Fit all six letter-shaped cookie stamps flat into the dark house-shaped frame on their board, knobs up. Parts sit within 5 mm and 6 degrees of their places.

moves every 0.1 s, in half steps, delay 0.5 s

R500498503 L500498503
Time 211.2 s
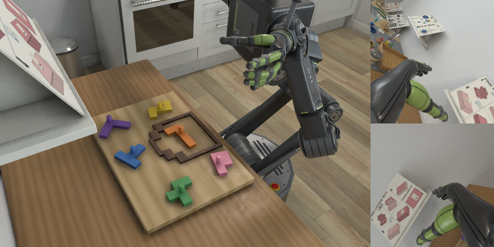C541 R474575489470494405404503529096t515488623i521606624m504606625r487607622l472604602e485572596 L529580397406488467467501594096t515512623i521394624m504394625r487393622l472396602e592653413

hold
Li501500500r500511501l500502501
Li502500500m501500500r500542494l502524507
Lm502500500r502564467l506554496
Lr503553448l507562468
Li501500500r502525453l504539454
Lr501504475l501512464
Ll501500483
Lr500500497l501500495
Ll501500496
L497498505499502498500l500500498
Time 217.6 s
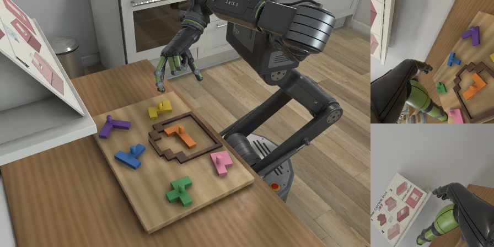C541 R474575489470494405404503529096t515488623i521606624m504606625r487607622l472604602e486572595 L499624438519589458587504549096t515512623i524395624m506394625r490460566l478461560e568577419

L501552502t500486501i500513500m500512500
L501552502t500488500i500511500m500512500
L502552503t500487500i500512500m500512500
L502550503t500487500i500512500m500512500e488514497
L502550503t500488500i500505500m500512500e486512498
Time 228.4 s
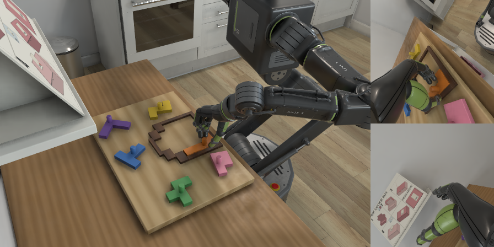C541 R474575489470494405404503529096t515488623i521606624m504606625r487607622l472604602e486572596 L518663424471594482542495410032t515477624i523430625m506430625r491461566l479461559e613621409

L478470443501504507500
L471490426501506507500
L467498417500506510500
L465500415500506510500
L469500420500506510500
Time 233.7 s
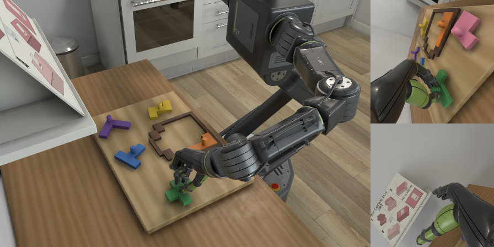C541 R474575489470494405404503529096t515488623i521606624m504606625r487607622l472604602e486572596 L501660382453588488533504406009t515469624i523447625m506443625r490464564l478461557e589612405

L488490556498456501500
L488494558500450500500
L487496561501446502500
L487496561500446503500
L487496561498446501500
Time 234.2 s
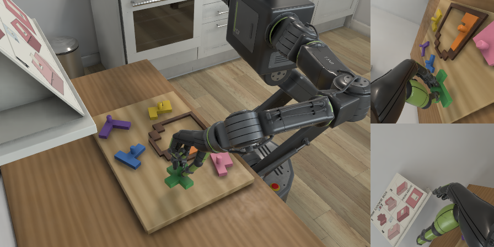C541 R474575489471494405404503529096t515488623i521606624m504606625r487607622l472604602e486572596 L500651387458588477553503416009t515469624i523447625m506443625r490464564l478461557e597612405

L488496558500446500500
L486498557500444500500e455470495
L485496555498442501500e433458497
L484494557498444501500
L485496555500448503500
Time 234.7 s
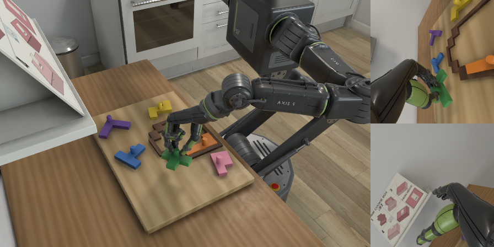C541 R474575489470494405404503529096t515488623i521606624m504606625r487607622l472604602e486572596 L497650402474588460587503450009t515469624i523447625m506443625r490464564l478461557e604614406

L488498553500452503500
L491506546498458501500
L491518537500466500500
L494526525500472500500
L499532511500480500500e459494512
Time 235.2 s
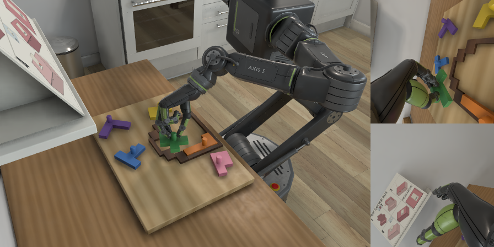C541 R474575489470494405404503529096t515488623i521606624m504606625r487607622l472604602e486572596 L494650418497588452600503500009t515469624i523447625m506443625r490464564l478461557e589606406

L500524503499488498500e477498506
hold
hold
L502498503501500502500
L504504502502500506500
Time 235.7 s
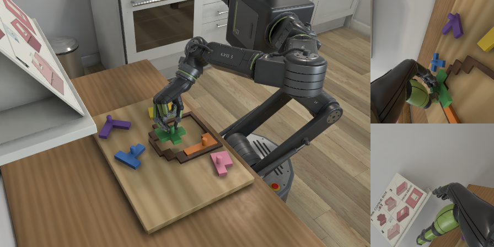C541 R474575489470494405404503529096t515488623i521606624m504606625r487607622l472604602e486572595 L492655427513588454594504534009t515469624i523447625m506443625r490464564l478461557e568599409

L506508501503500508500
L503512500502498506500
L501516502
L502514503
L501510502
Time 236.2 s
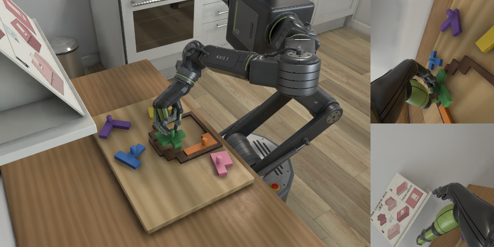C541 R474575489470494405404503529096t515488623i521606624m504606625r487607622l472604602e486572595 L492658427514588455593504537009t515469624i523447625m506443625r490464564l478461557e565599410

L501506502500502500500
L500504500
L500504500
L498502501500502500500
L498500501
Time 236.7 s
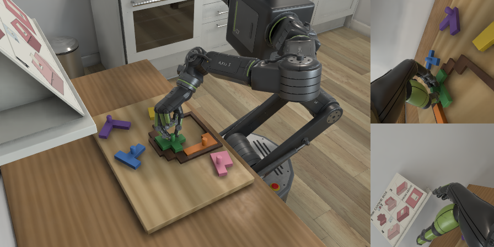C541 R474575489470494405404503529096t515488623i521606624m504606625r487607622l472604602e486572595 L492662427511589456592507538009t515469624i523447625m506443625r490464564l478461557e566602409

hold
hold
Lt500497499m500502499r500501501
Lt500499500m500501500r500501500
L501496502t500501500i500499500m500499500r500500499
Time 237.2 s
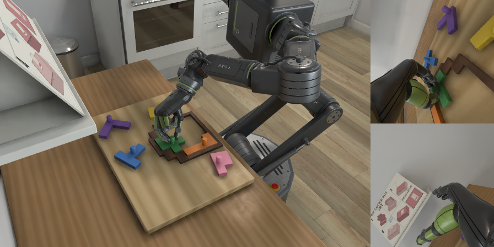C541 R474575489470494405404503529096t515488623i521606624m504606625r487607622l472604602e486572595 L492664426511589456593507537009t515469624i523447625m506443625r490464564l478461557e566603409

Lt500503500i500496500m500496500r500499499
Lt500505500i500494500m500495500
Lt500510500i500485500m500488500r500498500l500500501
Lt500506500m500490500r500497502l500500502
Lt500502500m500493500
Li501496500r500497502
Lr500498500
Lr500498500
hold
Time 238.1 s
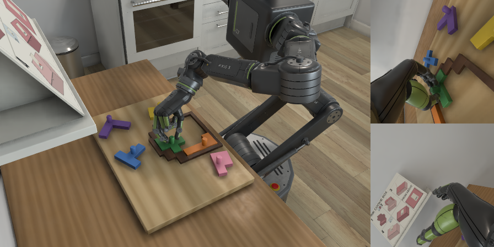C541 R474575489470494405404503529096t515488623i521606624m504606625r487607622l472604602e486572595 L492664426511589456593507537021t514474624i523440625m506437625r490464564l478461557e566603409

L501494502
L502476503
L501456507
L496450527500508500500e496472508
L489454550500514500500
L483470575499520498500
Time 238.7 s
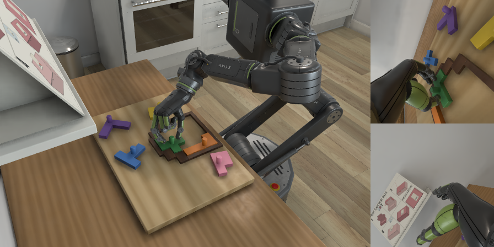C541 R474575489470494405404503529096t515488623i521606624m504606625r487607622l472604602e486572595 L492664426511589456593507537031t515477624i524430625m506430625r490460566l478461559e566603409

L480488593499526496500
L478496597499528496500e441480529
L480498593500528497500e445480531
L482498583500524500500e450486530
L485500574500520500500e452492530
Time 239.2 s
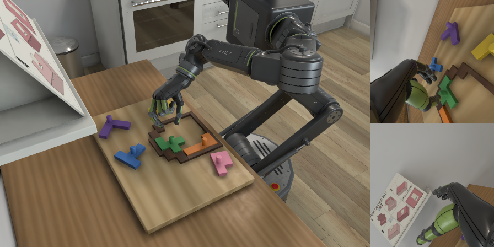C541 R474575489470494405404503529096t515488623i521606624m504606625r487607622l472604602e486572596 L490653434507589455595507530031t514477624i524430625m506430625r490460566l478461559e566598410

L487510561500516500500e458496528
L491516546502510499500e466504522
L497512525
L499502508500502500500
hold
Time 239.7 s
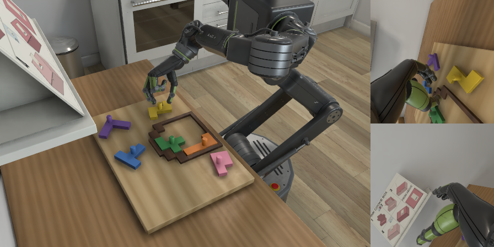C541 R474575489470494405404503529096t515488623i521606624m504606625r487607622l472604602e486572595 L483653458498588453600505505031t514477624i524430625m506430625r490460566l478461559e550593418

hold
L503498500
hold
L501508502t501496500i500504500m500505500
L501526502
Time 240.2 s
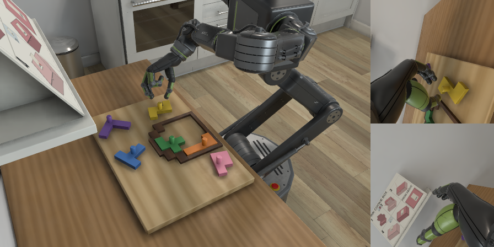C541 R474575489470494405404503529096t515488623i521606624m504606625r487607622l472604602e486572595 L481655466496589454600504498031t514477624i524430625m506430625r490460566l478461559e543593423

L504534502m500505500
L504532502t500497500i500504500m500505500
L501522502i500504500m500505500
Lt500497500i500504500m500505500
Li500504500m500505500
Lt500497500i500504500m500505500
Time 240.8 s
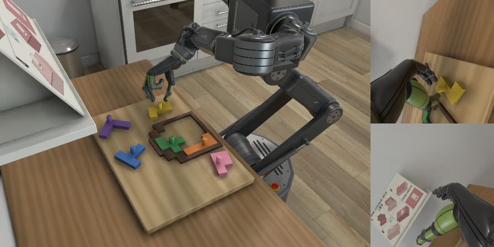C541 R474575489470494405404503529096t515488623i521606624m504606625r487607622l472604602e486572595 L481659466496589454600504499024t515473624i524434625m506434625r490460566l478461559e542595423

Lt500497501i500504501m500505500
Lt500497500i500504500m500505499
Lt500501500i500505500m500500499
Li500506499
Li500505500
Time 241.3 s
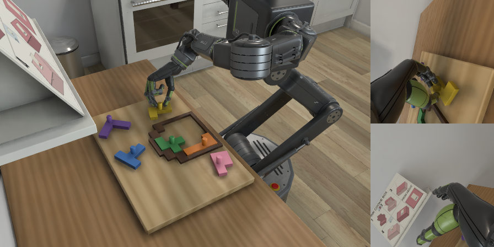C541 R474575489470494405404503529096t515488623i521606624m504606625r487607622l472604602e486572595 L481663466496589454600504499015t515470624i524439625m506441625r490460566l478461559e541598423

Lt500497500i499500500m500501500
Lt500492498i499501499m500503499r500500499l501500499
Lr500500497l501500497
Lt500495499
Lt500495499i499503499m500504499r500500497
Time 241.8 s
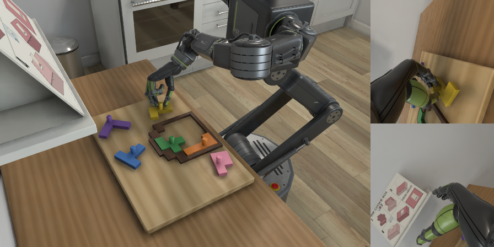C541 R474575489470494405404503529096t515488623i521606624m504606625r487607622l472604602e486572595 L481663466496589454600504499011t515471624i524446625m506442625r490460566l478461559e541598423

Lr500502499l500500498
Lt500494499
Lr500502499
Lr500502500
hold
Lt500494498r500501501
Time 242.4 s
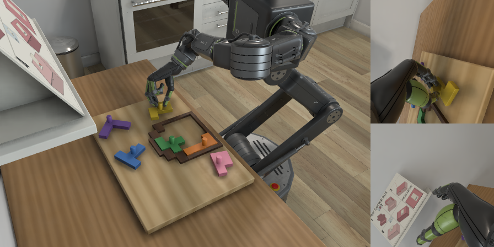C541 R474575489470494405404503529096t515488623i521606624m504606625r487607622l472604602e486572595 L481663466496589454600504499009t515469624i524446625m506443625r490460562l479461556e541598423

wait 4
L501476502
L503456500500502500500
L504450499500510500500
L509456495500520500500e541478480
L517462486500530500500
L530472476500538500500
L538484467502544499500
